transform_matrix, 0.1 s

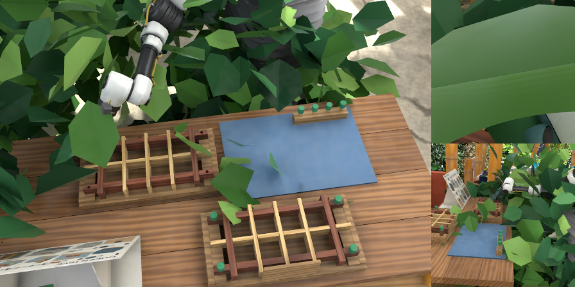R 440 -773 75, 53 -4 -84, -22 -97 -9, 28, tips 15 25 124, 24 68 126, 7 68 125, -10 40 67, -21 39 58. Base. Camera 1208 -634 1172, -52 15 -84, 33 94 -4
matrix: 0.816 -0.219 0.534 0.440 -0.233 -0.972 -0.042 -0.773 0.528 -0.091 -0.844 0.075; gripper: 0.028; thumb: 0.015 0.025 0.124; index: 0.024 0.068 0.126; middle: 0.007 0.068 0.125; ring: -0.010 0.040 0.067; little: -0.021 0.039 0.058
base: 0.000 0.000 0.000

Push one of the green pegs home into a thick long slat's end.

matrix: 0.816 -0.217 0.536 0.440 -0.232 -0.972 -0.040 -0.773 0.529 -0.092 -0.843 0.108; middle: 0.007 0.069 0.125; little: -0.021 0.039 0.059
